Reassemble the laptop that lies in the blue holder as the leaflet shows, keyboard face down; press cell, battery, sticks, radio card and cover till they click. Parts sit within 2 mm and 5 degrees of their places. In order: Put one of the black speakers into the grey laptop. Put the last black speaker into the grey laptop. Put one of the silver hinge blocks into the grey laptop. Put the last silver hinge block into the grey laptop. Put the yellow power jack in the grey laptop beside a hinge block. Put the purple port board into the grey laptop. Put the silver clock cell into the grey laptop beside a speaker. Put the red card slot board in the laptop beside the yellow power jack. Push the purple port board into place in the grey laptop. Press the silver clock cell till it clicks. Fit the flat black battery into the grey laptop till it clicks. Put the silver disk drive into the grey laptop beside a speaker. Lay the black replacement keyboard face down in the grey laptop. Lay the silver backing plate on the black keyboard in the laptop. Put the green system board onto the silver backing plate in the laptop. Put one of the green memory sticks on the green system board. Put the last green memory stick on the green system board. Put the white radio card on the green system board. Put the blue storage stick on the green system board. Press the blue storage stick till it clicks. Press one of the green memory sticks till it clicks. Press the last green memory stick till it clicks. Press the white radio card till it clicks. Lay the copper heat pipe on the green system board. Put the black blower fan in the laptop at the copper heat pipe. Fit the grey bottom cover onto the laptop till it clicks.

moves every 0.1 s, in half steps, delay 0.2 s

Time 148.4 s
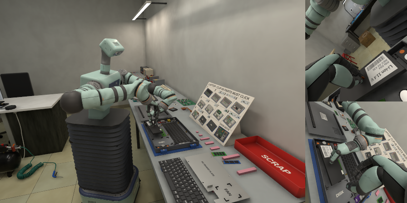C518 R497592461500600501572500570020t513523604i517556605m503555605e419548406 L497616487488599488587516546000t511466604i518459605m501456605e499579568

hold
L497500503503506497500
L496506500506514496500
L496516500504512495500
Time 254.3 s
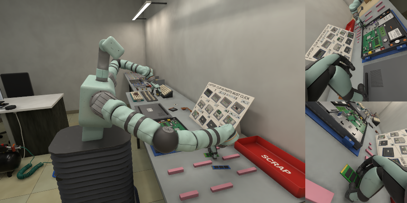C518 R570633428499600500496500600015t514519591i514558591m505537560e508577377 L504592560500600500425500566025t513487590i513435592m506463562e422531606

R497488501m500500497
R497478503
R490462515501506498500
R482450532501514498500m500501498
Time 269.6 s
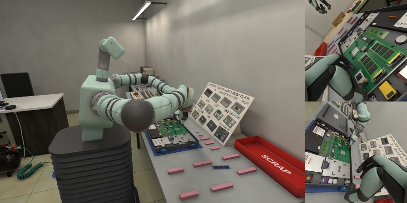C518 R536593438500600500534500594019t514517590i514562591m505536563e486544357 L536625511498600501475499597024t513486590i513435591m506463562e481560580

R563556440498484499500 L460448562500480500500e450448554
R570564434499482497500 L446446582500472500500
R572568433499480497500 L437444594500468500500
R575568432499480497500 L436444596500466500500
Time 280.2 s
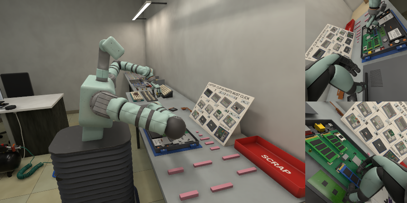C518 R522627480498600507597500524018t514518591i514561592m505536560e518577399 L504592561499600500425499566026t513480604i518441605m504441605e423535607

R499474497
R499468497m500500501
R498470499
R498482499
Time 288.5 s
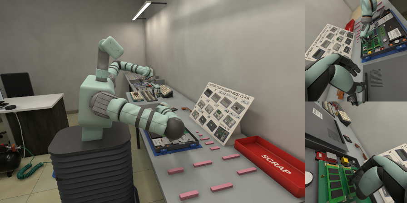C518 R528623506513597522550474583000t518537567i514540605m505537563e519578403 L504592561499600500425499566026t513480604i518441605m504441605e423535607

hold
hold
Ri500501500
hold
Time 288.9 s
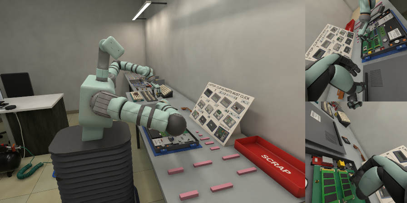C518 R527619506513597522550474583000t518537567i515539604m505537563e520576403 L504592561499600500425499566026t513480604i518441605m504441605e422535607

Ri500501500
R506498502i500501500
R520500510i499502501
R532504516
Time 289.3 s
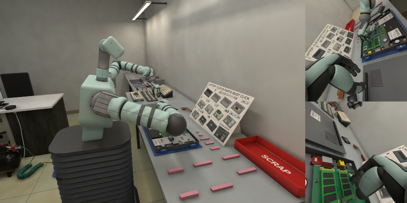C518 R528619506513597522550474583000t518537567i515538604m505537563e520576403 L504592561499600500425499566026t513480604i518441605m504441605e423535607

R538510519i500501501
R529518513i500501500
R511522504i500501500
R501522498
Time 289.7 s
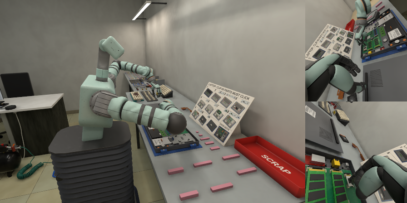C518 R534621510513597522550474583000t518537567i515539604m505537563e520575406 L504592561499600500425499566026t513480604i518441605m504441605e423535607

R497526497i500499500
R499528497i500500501
R501528498i500499500
R501518498497500501500i500502501
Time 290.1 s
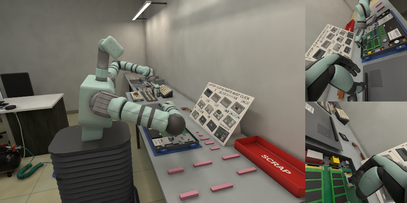C518 R536624510514596523549473583000t518537567i515539604m505537563e520578407 L503592560500600500425500566026t513480604i518441605m504441605e423535607

R501502498
R501486498
R500470500
R496468499
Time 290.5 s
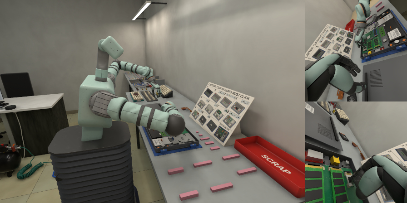C518 R536624510513596523549474583000t518537567i515539604m505537563e520578407 L504592561499600500425499566026t513480604i518441605m504441605e423535607

hold
R497492497i499500500
hold
hold
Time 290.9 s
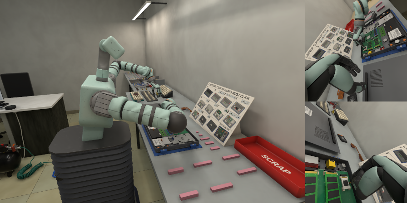C518 R536619510513597522549474583000t518537567i515540605m505537563e521575407 L504592561499600500425499566026t513480604i518441605m504441605e423535607

hold
R497476490e505476493 L520504499501490498500
R497456475497498501500e505456481 L545514500501482498500e546500496
R497456439494496504500e496448449 L571526499500472500500
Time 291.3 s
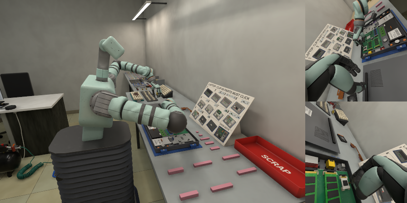C518 R536619510513597522550474583000t518537567i514540605m505537563e521575407 L504592561499600500425499566026t513480604i518441605m504441605e423535607

R498460408492494505500e483440421 L592534500500464500500
R498460386489492507500e469432405 L607538500501458498500
R497458377489490507500e456426402 L615542501501454498500
R495460376489490507500 L617544501501454498500
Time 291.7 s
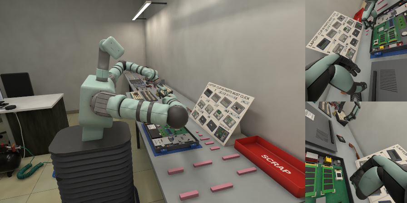C518 R536609495510598518547479586000t518537567i514540605m505537563e518559390 L522599561499600500411499546026t513480604i518441605m504441605e442536604

R495458376487492506500 L616542503503452497500
R495458376486492508500 L616542503503452497500
R494460378486490508500 L616542503501454496500
R497462388489490507500 L607540504501456496500
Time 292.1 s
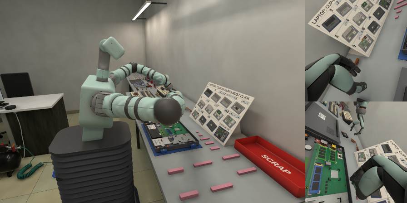C518 R536602471506599511543487590000t518537567i514540605m505537563e507548374 L545608562498600500401498516026t513480604i518441605m504441605e459540597

R497466401490492505500 L595534504501462496500e580542419
R497472424492494505500 L571526503501470496500
R496480449494496504500 L548516503503480497500
R497490475 L523508502501490498500
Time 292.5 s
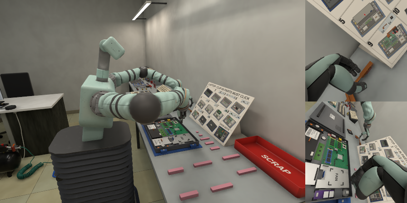C518 R535594446502600503537496593000t518537567i514540605m505537563e490540360 L569617563499600500401499484026t513480604i518441605m504441605e479549581

R498496493 L504500501501496498500
hold
hold
L497498501
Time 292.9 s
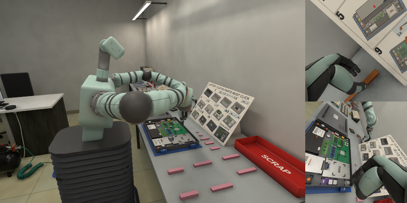C518 R535592439500600501535499594000t518537567i514540605m505537563e485538358 L576620563499600500403499475026t513480604i518441605m504441605e484553574

hold
hold
R497496503
hold
hold
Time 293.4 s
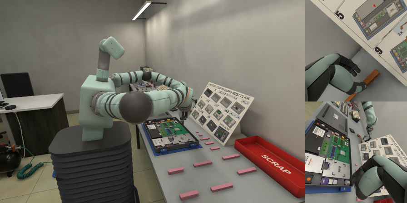C518 R535592439500600501535500593000t518537567i514540605m505537563e485538358 L576620563500600500403500475026t513480604i518441605m504441605e484553574

hold
L496512499
L496528499499502497500
L496530499
L496526499500500500500
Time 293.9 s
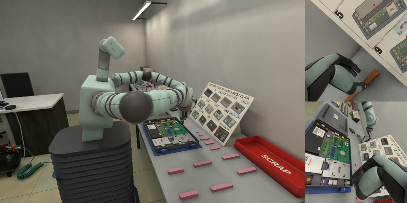C518 R535592439500600501535500594000t518537567i514540605m505537563e486538358 L576621563500600500403500475026t513480604i518441605m504441605e485554574

L496514500
hold
hold
hold
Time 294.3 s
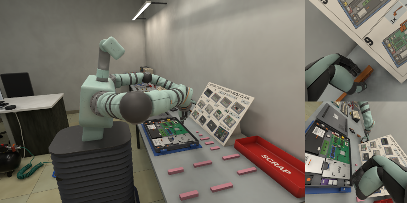C518 R535592439500600501535500594000t518537567i514540605m505537563e486538358 L576627563500600500403500475026t513480604i518441605m504441605e485557574

hold
Rt500500502i500503501
Rt499498515i498514503
Rt497484532i498531503
Rt496464534i499541499
Rt496456520i500535496
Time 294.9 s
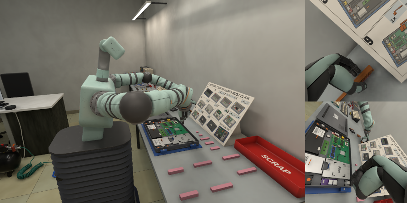C518 R535592439500600501535500593000t517537577i513548607m505537563e486538358 L576627563500600500403500475026t513480604i518441605m504441605e485557574

hold
Rt499483498
hold
hold
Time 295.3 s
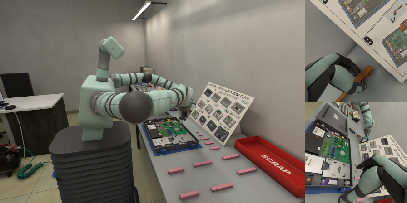C518 R535592439500600501535500593056t513492604i513585605m505537563e486538358 L576627563500600500403500475026t513480604i518441605m504441605e485557574

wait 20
Rt500508500i500495499 Lt500495500i500504500m500504500
Rt500512496i500489492
Rt500515490i500488490 Lt500495500i500504500m500504500
Rt500513487i500490487 Lt500496500i500504500m500504500
Rt500511491i500490493 Lt500496500i500504500m500504500
